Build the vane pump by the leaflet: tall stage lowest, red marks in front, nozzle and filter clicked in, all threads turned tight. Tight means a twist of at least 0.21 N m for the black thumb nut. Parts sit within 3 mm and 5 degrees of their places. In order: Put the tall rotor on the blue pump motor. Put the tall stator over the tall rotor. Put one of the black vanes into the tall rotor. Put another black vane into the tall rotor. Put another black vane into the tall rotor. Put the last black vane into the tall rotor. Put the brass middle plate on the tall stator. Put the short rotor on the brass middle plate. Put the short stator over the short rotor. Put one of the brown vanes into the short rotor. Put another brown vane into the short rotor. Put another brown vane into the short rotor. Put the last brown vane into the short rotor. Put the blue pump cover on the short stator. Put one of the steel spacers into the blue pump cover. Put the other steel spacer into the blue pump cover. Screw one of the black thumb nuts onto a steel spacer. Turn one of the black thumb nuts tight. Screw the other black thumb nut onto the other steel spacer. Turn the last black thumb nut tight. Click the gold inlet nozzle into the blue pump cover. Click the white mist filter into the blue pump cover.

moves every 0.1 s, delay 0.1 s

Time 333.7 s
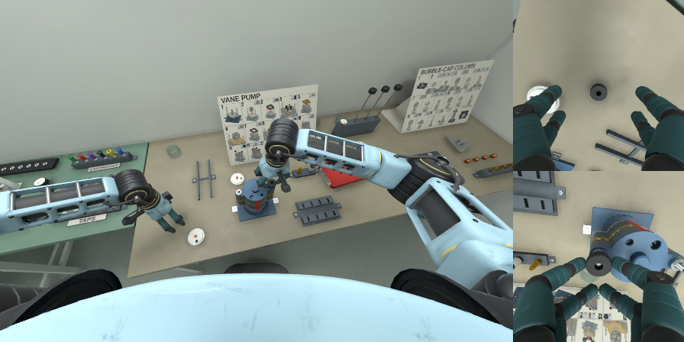C556 R512620326495599512408500462030t518477631i519523631m481509627r481491627e587574296 L424646303500600500434500575089t518553631i519448631m481448631r481552632e375551258 E500557

R494499490501420500500t500499500i500501500m500513503r500487503
R496498489501418500500
R498499488500418501500m500505501r500495501
R501499488500418501500m500503501r500497501
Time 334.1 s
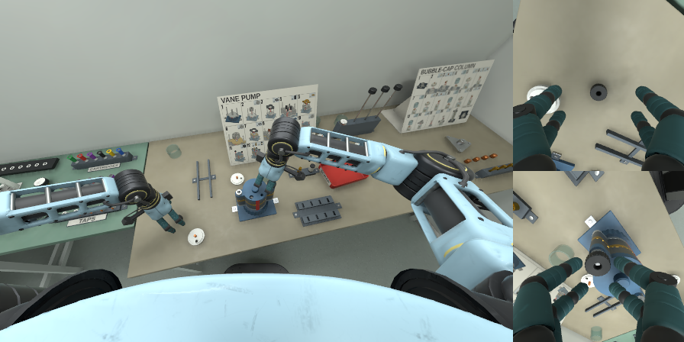C556 R509620323488599505463500407037t518474631i519526631m481522630r481478630e589571297 L424646303500600500434500575089t518553631i519448631m481448631r481552632e375551258 E500557

R503499488500418501500
R505499489500417501500
R507499490500417500500
R509499492500417500500
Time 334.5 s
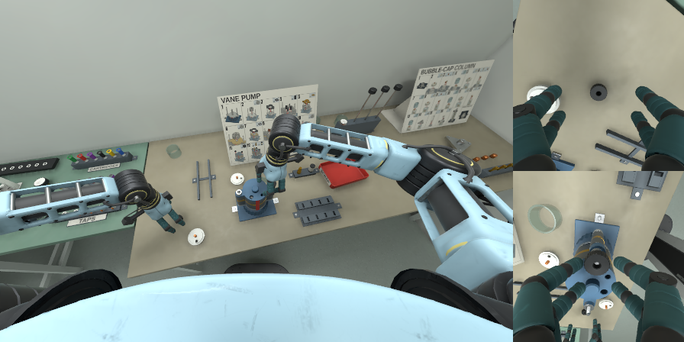C556 R510620320488599494546500411036t518474631i519526631m481525631r481475631e589568298 L424646303500600500434500575089t518553631i519448631m481448631r481552632e375551258 E500557

R511499493500417500500
R512499495500417500500
R513500498500418500500
R512499500500418500500
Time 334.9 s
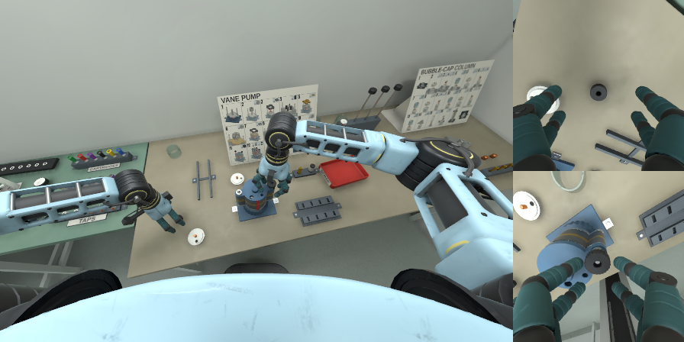C556 R513620318497599487597500477036t518474631i519526631m481525631r481475631e587565300 L424646303500600500434500575089t518553631i519448631m481448631r481552632e375551258 E500557

R511500502500417500500
R510499505500417500500
R509500507500417499500
R507499509500418499500
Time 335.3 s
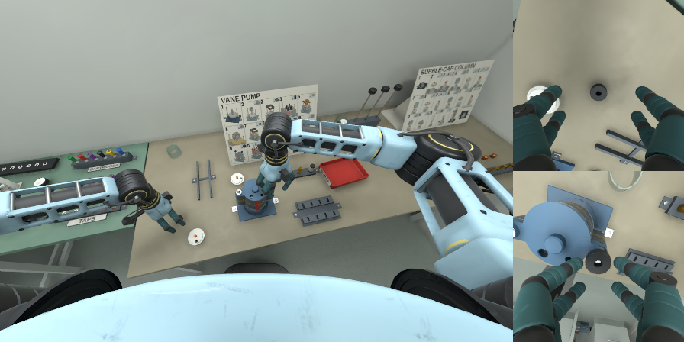C556 R516620318508599489581500559036t518474631i519526631m481525631r481475631e585562302 L424646303500600500434500575089t518553631i519448631m481448631r481552632e375551258 E500557

R505499509500418499500
R503499510500417500500
R501499510500417500500
R499500510500417500500
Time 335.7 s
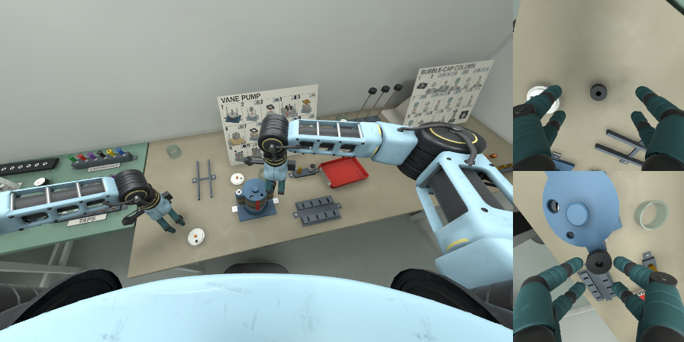C556 R518620321514599499509500600036t518474631i519526631m481525631r481475631e584558303 L424646303500600500434500575089t518553631i519448631m481448631r481552632e375551258 E500557

R496500509500419499500
R495499507500428499500
R495499505500440499500
R497499503500460500500
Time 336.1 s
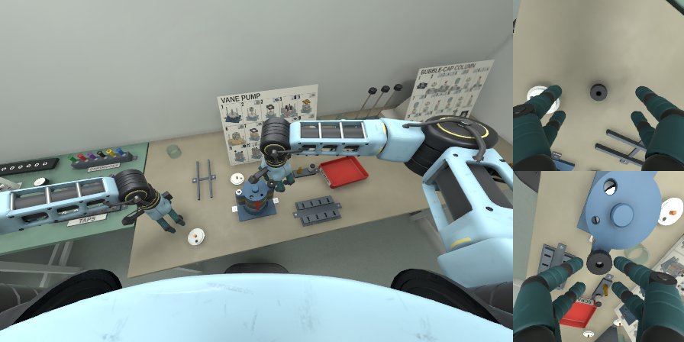C556 R517620325510599510431500573036t518474631i519526631m481525631r481475631e585555303 L424646303500600500434500575089t518553631i519448631m481448631r481552632e375551258 E500557

hold
hold
hold
hold
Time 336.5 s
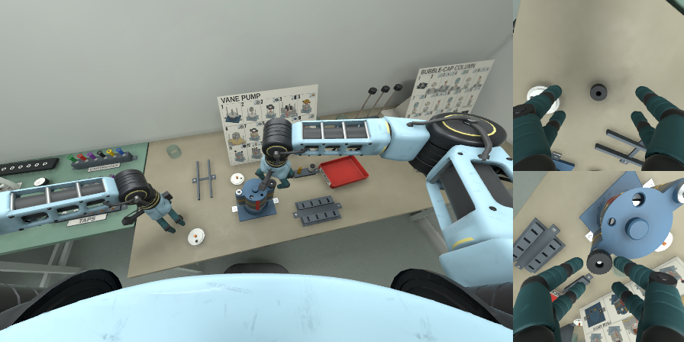C556 R516620326506599512411500545036t518474631i519526631m481525631r481475631e586554303 L424646303500600500434500575089t518553631i519448631m481448631r481552632e375551258 E500557

hold
R501499499500502500500t501505500i500494500m500494500r500506500
R502500498500507500500t501502501i500498500m500498500r500502500
R503500497500519500500t500505499i500491498m500492498r500508498
R504500496500532500500t500504500i500498500m500495500r500505500
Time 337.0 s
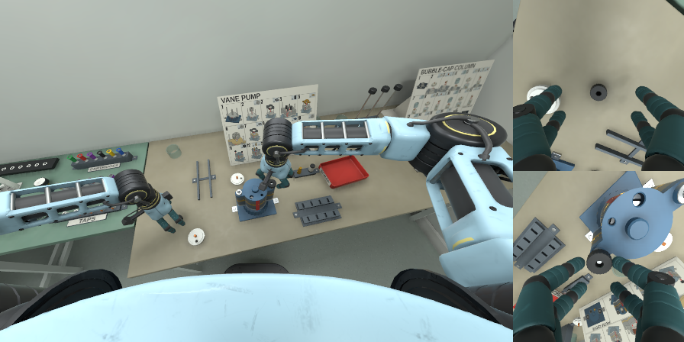C556 R516620326507599512411500546030t519477631i519523631m481522631r481478631e586554303 L424646303500600500434500575089t518553631i519448631m481448631r481552632e375551258 E500557

R506500494500550500500t500505500i500499500
R507500492500565500500t500499501i500501500m500497501r500503501
R506500490501575500500t500501500i500498500m500500501r500500501
R505499489501579500500t500505498i500490497m500493497r500507497
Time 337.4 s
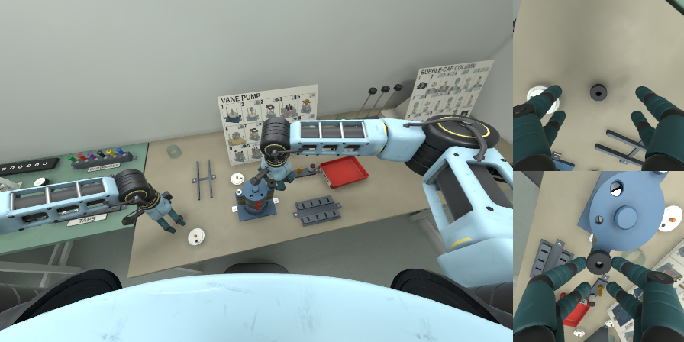C556 R517620325511599508438500579028t519480631i519523631m481518631r481482631e585555303 L424646303500600500434500575089t518553631i519448631m481448631r481552632e375551258 E500557

R502499488501581500500t500511496i500483494m500486494r500514494
R500499487500582500500t500513495i500480492m500482492r500518492
R497500488500583500500i500481493m500487494r500513494
R495499489500583500500t500513496i500480493m500492497r500508497
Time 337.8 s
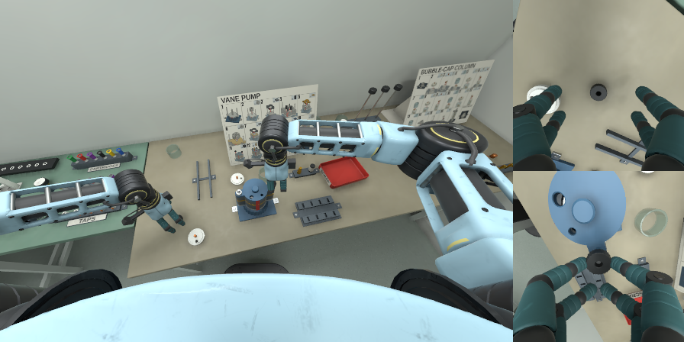C556 R518620321514599498517500599024t518481630i519521630m481507627r481493627e584559303 L424646303500600500434500575089t518553631i519448631m481448631r481552632e375551258 E500557

R493499490500583500500
R492499492500582500500
R491500495500582500500
R490499497500582501500
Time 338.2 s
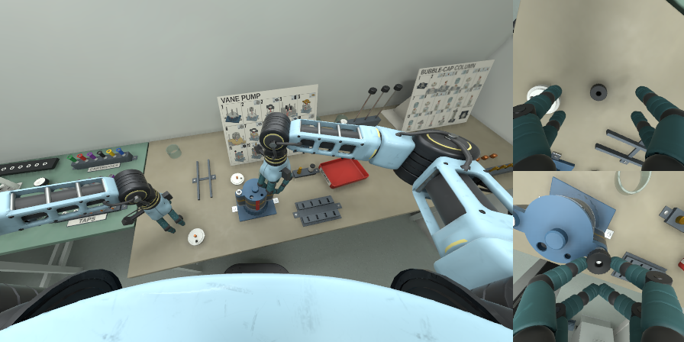C556 R516620318507599488586500552024t518481631i519520631m481506627r481494627e585563301 L424646303500600500434500575089t518553631i519448631m481448631r481552632e375551258 E500557

R490499499500583501500
R491499501500583500500
R492499504500583500500
R493500506500583500500
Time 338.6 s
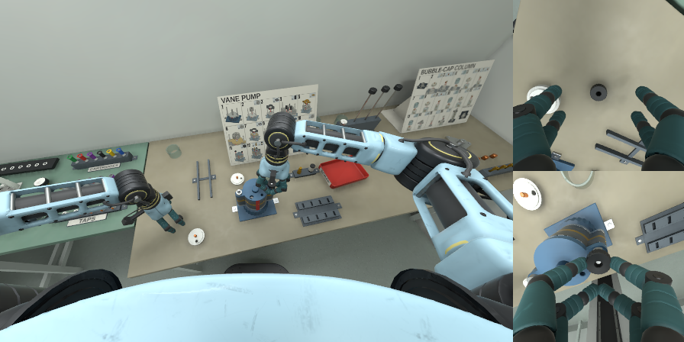C556 R512620318495599487595500469024t518480631i519520631m481506627r481494627e587566299 L424646303500600500434500575089t518553631i519448631m481448631r481552632e375551258 E500557

R495499508500583500500
R496500509500583500500e505506495
R499499510500583501500
R501500510500583501500
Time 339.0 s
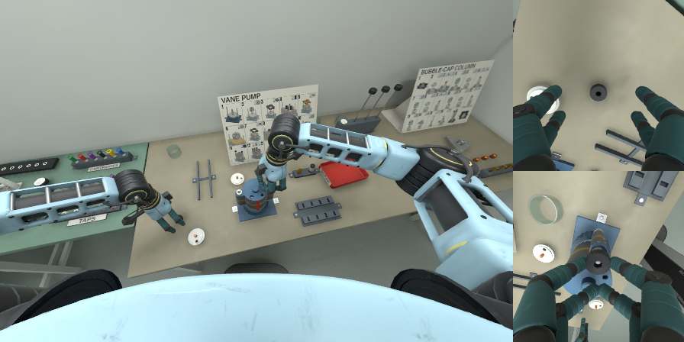C556 R509620320487599495539500408023t518480631i519520631m481506627r481494627e589569298 L424646303501600500434500575089t518553631i519448631m481448631r481552632e376551258 E500557

R504499510500582501500
R506499509500582500500
R508499508500582500500
R510500506500581500500
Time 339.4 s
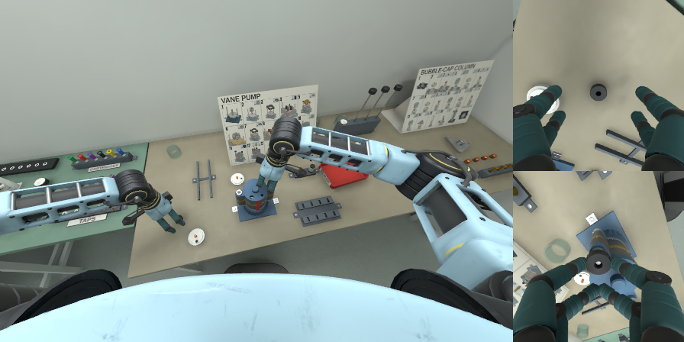C556 R510620324487599506456500410024t518480631i519520631m481506627r481494627e589571296 L424646303500600500434500575089t518553631i519448631m481448631r481552632e376551258 E500557

R510500504500573500500
R509499502501561500500
R507499500501541500500
hold
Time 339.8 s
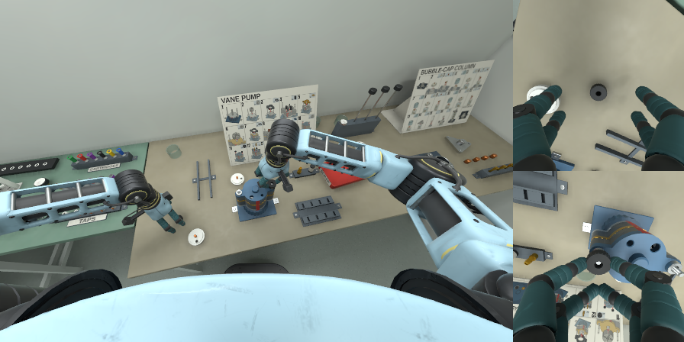C556 R512621326495599513405500468023t518481631i519520631m481506627r481494627e587575295 L424646303500600500434500575089t518553631i519448631m481448631r481552632e375551258 E500557

hold
hold
hold
hold
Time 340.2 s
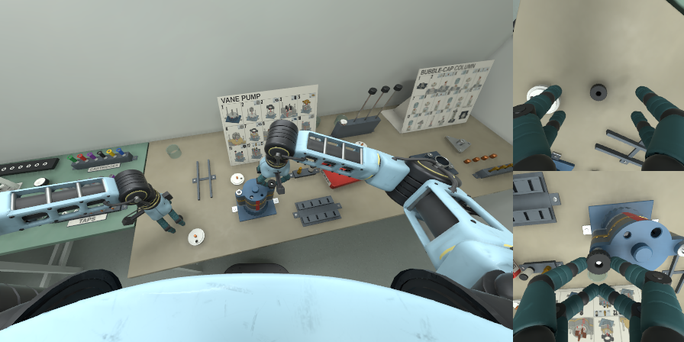C556 R513620326498599515401500487024t518481631i519520631m481506627r481494627e587576295 L424646303500600500434500575089t518553631i519448631m481448631r481552632e375551258 E500557

R501500498499497500500t500510497i499485495m500495498r500505498
R500500498499492500500t500503499i500495499m500498499r500502499
R498499498500481500500t500499500i500501500m500501500r500499500
R497499497500468500500t500497500i500503500m500503500r500497500
R495499495500450500500t500495500i500505500m500505500r500495500
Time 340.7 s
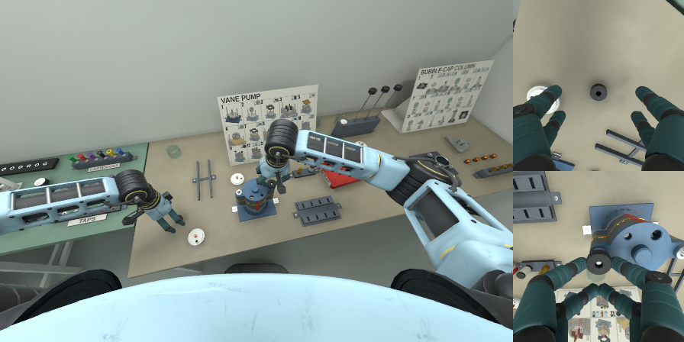C556 R513621326497599514402500481026t518480631i519521631m481507627r481493627e587576295 L424646303500600500434500575089t518553631i519448631m481448631r481552632e375551258 E500557

R493500494500436500500t500493500i500506500m500513502r500487502
R493500493500425500500i500504500m500514503r500486503
R494500491500421500500t500499500i500501500m500513503r500487503
R496499489501418500500i500499500
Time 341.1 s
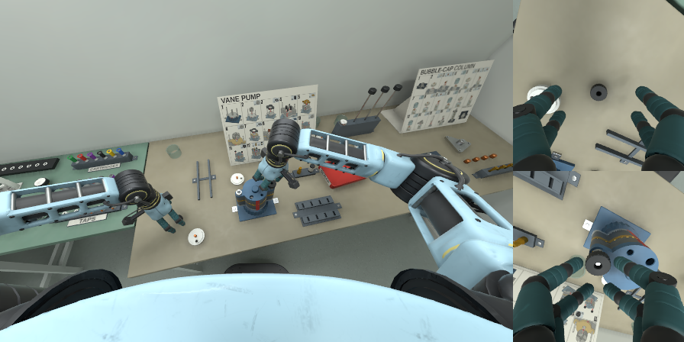C556 R510621325490599510428500430038t518473631i519527631m481516629r481484629e588573296 L424646303500600500434500575089t518553631i519448631m481448631r481552632e375551258 E500557

R498499488501418500500m500505501r500495501
R501499488501418500500r500497501
R503499488500418500500
R505499489500418500500
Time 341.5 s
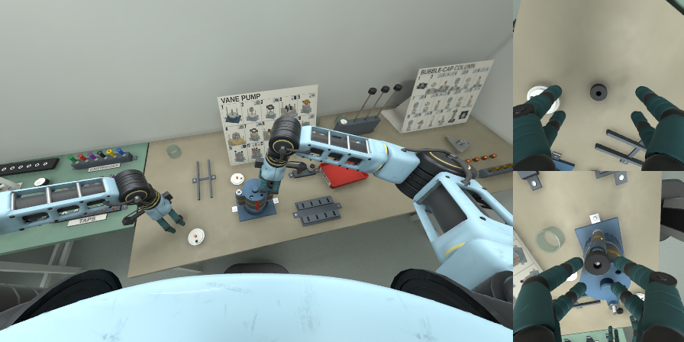C556 R509621322487599500505501400036t518474631i519526631m481524631r481476631e589570297 L424646303500600500434500575089t518553631i519448631m481448631r481552632e375551258 E500557

R507499490500417500500
R509499491500417500500
R511500493500417500500
R512500495500417500500
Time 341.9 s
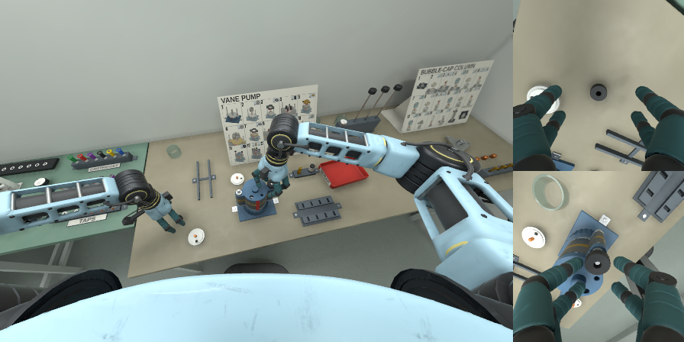C556 R511621318492599490579500439036t518474631i519526631m481525631r481475631e588567299 L424646303500600500434500575089t518553631i519448631m481448631r481552632e375551258 E500557

R513500498500418500500
R512499501500418500500
R512499503500418499500
R510499505500417499500
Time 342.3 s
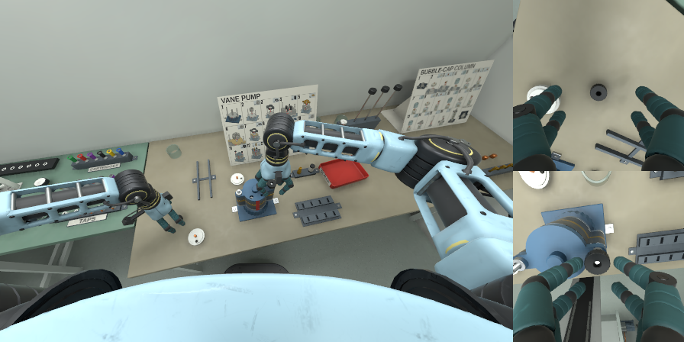C556 R514621318502599487598500520036t518474631i519526631m481525631r481475631e586564301 L424646303500600500434500575089t518553631i519448631m481448631r481552632e375551258 E500557

R509500506500417499500
R507499508500417499500
R505499509500418500500
R503499510500418499500
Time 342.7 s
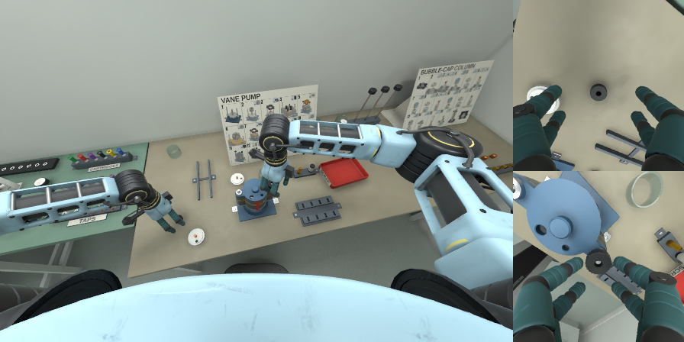C556 R517621320512599494549499587036t518474631i519526631m481525631r481475631e584560302 L424646303500600500434500575089t518553631i519448631m481448631r481552632e375551258 E500557

R501500511500418499500
R498500510500418499500
R496500509500419500500
R495499507500428500500
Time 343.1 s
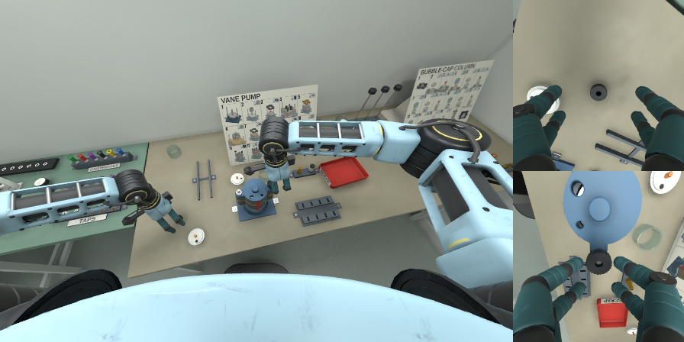C556 R518621323513599505466499594036t518474631i519526631m481525631r481475631e584557303 L424646303500600500434500575089t518553631i519448631m481448631r481552632e375551258 E500557

R496499505500440500500
R497499503500460500500
hold
R500500500500490500500
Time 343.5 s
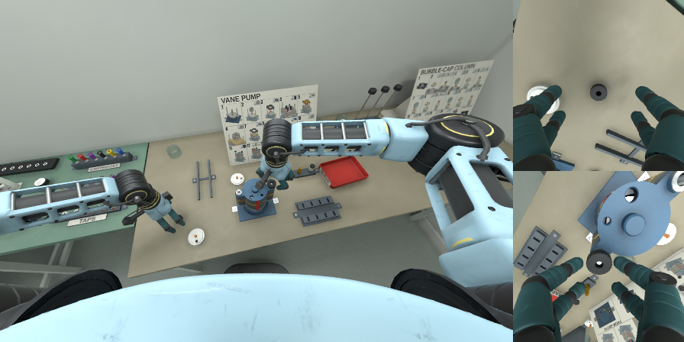C556 R516620326507599512415500552036t518474631i519526631m481525631r481475631e586554303 L424646303500600500434500575089t518553631i519448631m481448631r481552632e375551258 E500557

hold
hold
hold
R501499499500503500500t500506500i500494500m500495501r500506500
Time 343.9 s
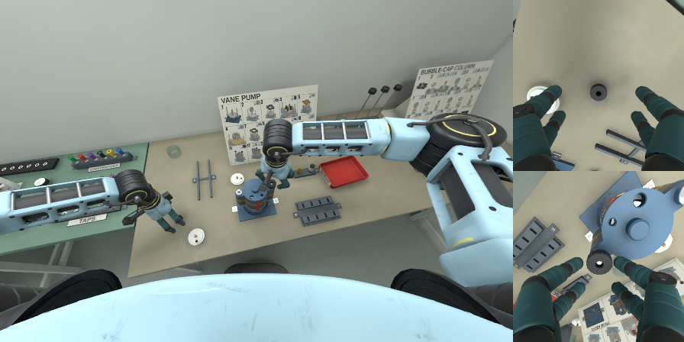C556 R516621326506599513410500544036t518474631i519526631m481525631r481475631e586554303 L424646303500600500434500575089t518553631i519448631m481448631r481552632e375551258 E500557

R502499498500508500500t500502500i500497499m500498500r500503499
R503499497500519500500t500506499i500490498m500491498r500509498
R504500496500532500500t500505500i500498500m500495500r500505500
R506500494500550500500i500500501
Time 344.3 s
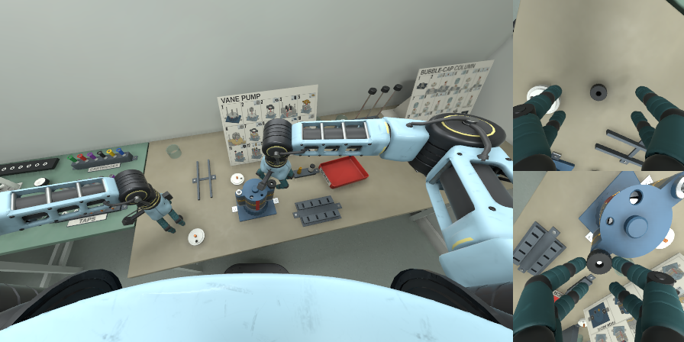C556 R516620326507599512415500553028t518479631i519522631m481520630r481480630e586554303 L424646303500600500434500575089t518553631i519448631m481448631r481552632e375551258 E500557

R507500492500565500500t500499500i500501500m500497501r500503501
R506500490500575500500t501502499i500496499m500499500r500501500
R504500489500580500500t501507498i500487496m500492497r500508497
R502500488500582500500t500512496i500481494m500485494r500515494
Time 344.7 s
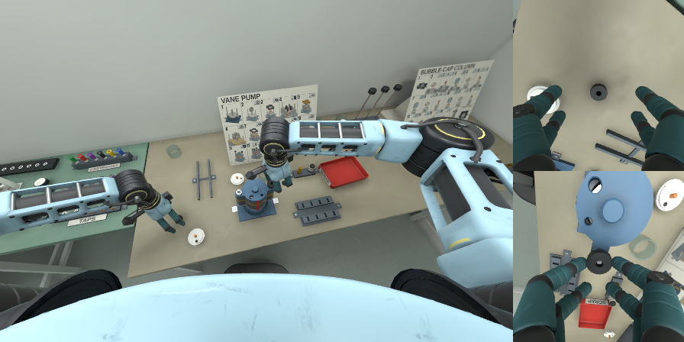C556 R518621324513599505465500594027t518480631i519523631m481517631r481483631e585556303 L424646303500600500434500575089t518553631i519448631m481448631r481552632e375551258 E500557

R500499487500582500500t500514496i500480493m500483493r500516493
R497500488500582500500t500514495i500479492r500513494
R495500489500582500500r500507497
R493500491500583500500
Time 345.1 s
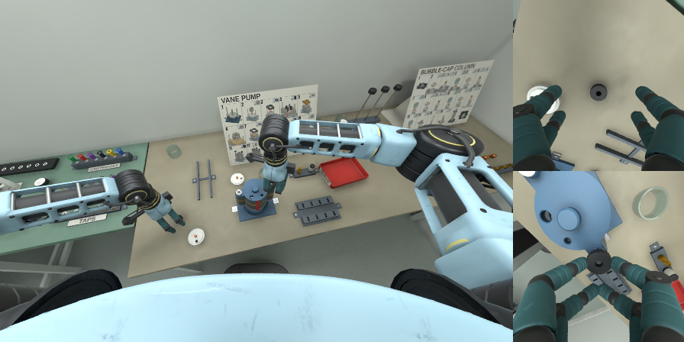C556 R517621320512599493547500588024t518481631i519521631m481506627r481494627e584560302 L424646303500600500434500575089t518553631i519448631m481448631r481552632e375551258 E500557

R492500492500583500500
R491499495500583500500
R491499497500583500500
R491499500500583500500
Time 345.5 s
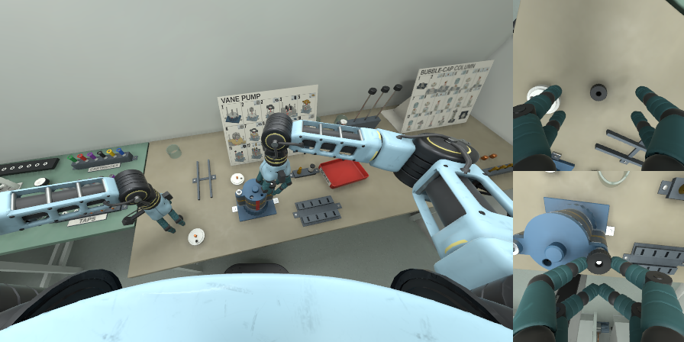C556 R514621318503599487598500522024t518481631i519521631m481506627r481494627e585564301 L424646303500600500434500575089t518553631i519448631m481448631r481552632e375551258 E500557

R491500502500583500500
R492500504500583500500
R493500506500582500500
R495499507500583501500
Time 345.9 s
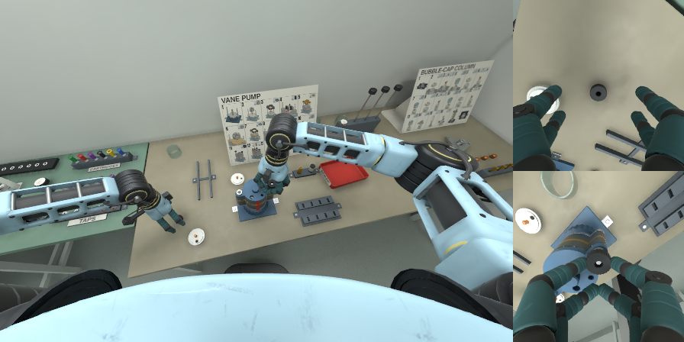C556 R511621318492599489580500440024t518481631i519520631m481506627r481494627e588567299 L424646303501600500434500575089t518553631i519448631m481448631r481552632e376551258 E500557

R497499509500583501500e505506495
R499499510500583501500
R502500510500583500500
R504500509500582500500
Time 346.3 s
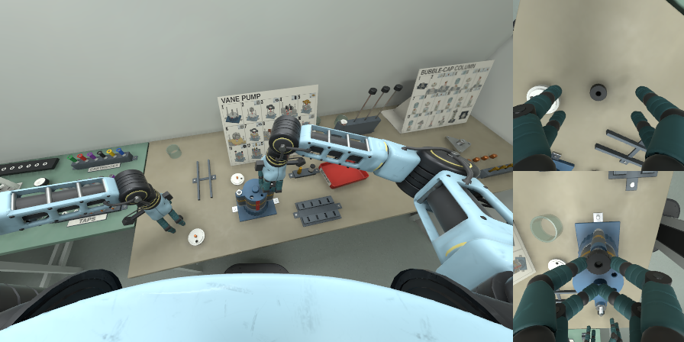C556 R509621322486599499507500400024t518481631i519520631m481506627r481494627e589569297 L424646303501600500434500575089t518553631i519448631m481448631r481552632e376551258 E500557

R506500509500582500500
R508499507500583500500
R510499506501581500500
R510499503501573500500
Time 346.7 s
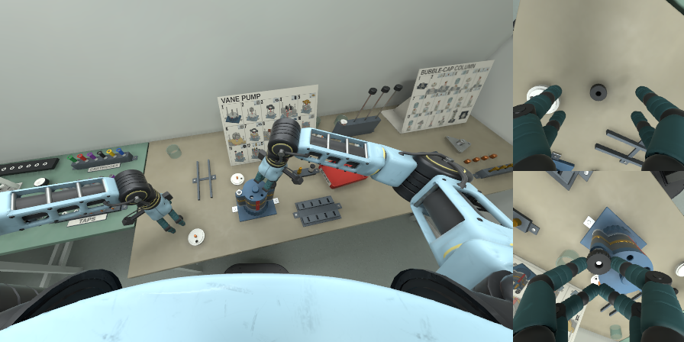C556 R510621325490599510429500429024t518481631i519520631m481506627r481494627e589572296 L424646303500600500434500575089t518553631i519448631m481448631r481552632e376551258 E500557

R509499502501560500500
R507499500501541500500
hold
hold
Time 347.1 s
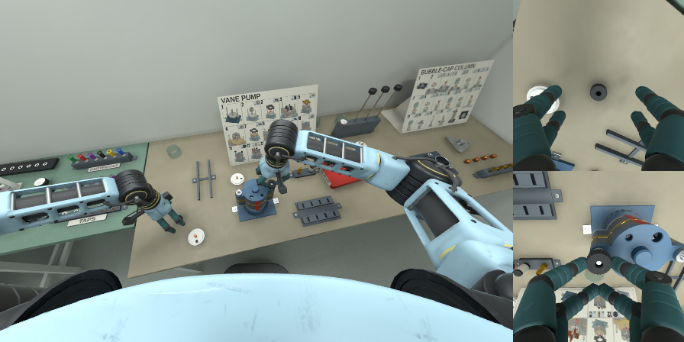C556 R513621326498599514402500483024t518481631i519521631m481506627r481494627e587576295 L424646303500600500434500575089t518553631i519448631m481448631r481552632e375551258 E500557

R502500498500503500500
hold
R501499498
Rt500510497i501485495m500495498r500505498
R501499498500497500500t500504499i500495499m500498499r500502499
R500499498500492500500t500499500i500501500m500501500r500499500
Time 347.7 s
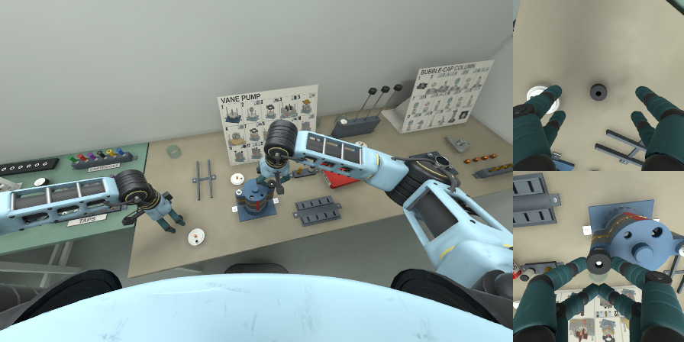C556 R513621326498599514401500488024t518481631i519521631m481506627r481494627e586576295 L424646303500600500434500575089t518553631i519448631m481448631r481552632e375551258 E500557

R498500498500481500500t500497500i500503500m500503500r500497500
R496500497500468500500t500495500i500505500m500505500r500495500
R494500496500450500500t500493500i500506499m500513502r500487502
R493499494500435500500t500495500i500503500m500514503r500486503
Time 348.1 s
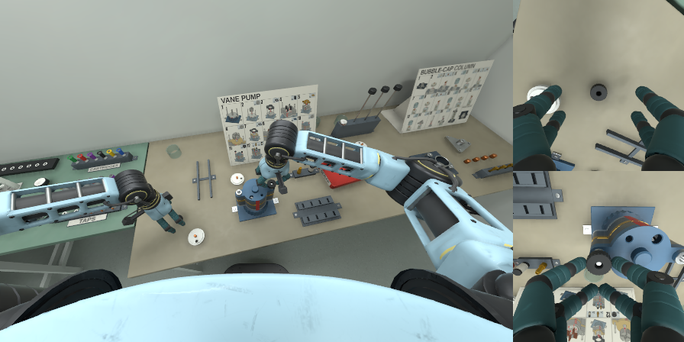C556 R512621326496599514404500473030t518478631i519524631m481509627r481491627e587575295 L424646303500600500434500575089t518553631i519448631m481448631r481552632e375551258 E500557

R494499493500425500500t500499500i500500499m500513503r500487503
R495499491500420500500i500499500
R496499489500419500500m500505501r500495501
R498499488500418500500m500503501r500497501
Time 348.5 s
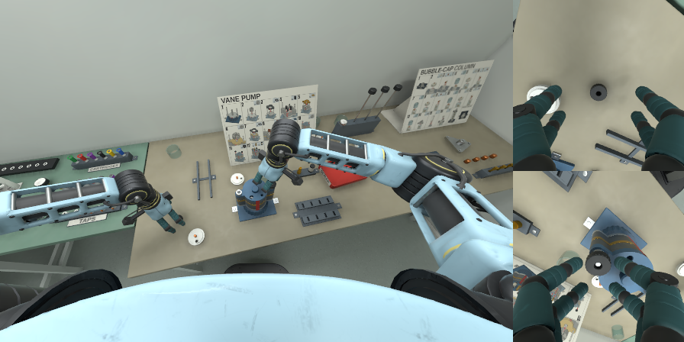C556 R510621324489599508444500417036t518474631i519526631m481522630r481478630e589572296 L424646303500600500434500575089t518553631i519448631m481448631r481552632e375551258 E500557

R500500487500418500500i500499500
R503500488500417500500
R505500489500417500500
R507499490500417501500
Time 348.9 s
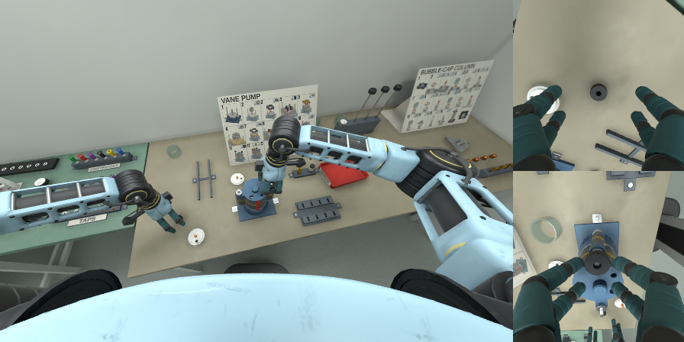C556 R509621321487599497526500403035t518475631i519526631m481525631r481475631e589569297 L424646303500600500434500575089t518553631i519448631m481448631r481552632e375551258 E500557

R509499491500418500500
R511499493500418500500
R512499495500418500500
R513500498500417500500
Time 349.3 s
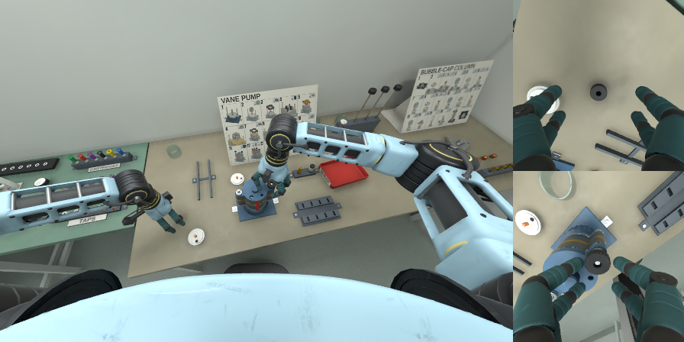C556 R511621318494599488590500457035t518475631i519526631m481525631r481475631e587566299 L424646303500600500434500575089t518553631i519448631m481448631r481552632e375551258 E500557

R512499501500417500500
R512499503500417500500
R510499505500418499500
R509500506500418499500
